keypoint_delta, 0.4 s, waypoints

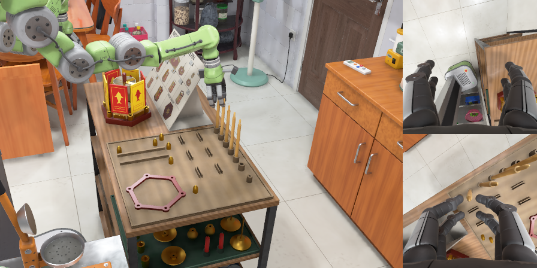R 100 852 1495, 21 98 -3, -17 0 -98, 22, tips 18 -19 147, 18 19 147, -18 19 147, -18 -19 147. L -570 859 1899, 0 100 0, 99 0 12, 126, tips 18 74 147, 18 -74 147, -18 -74 147, -18 74 147. Base. Camera 1028, 2 56 83, 100 -4 0

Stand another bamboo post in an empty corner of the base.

R500500500498500487503500514t500507500i500492500m500493500r500507500 L500500500500500500500500500 B500500500
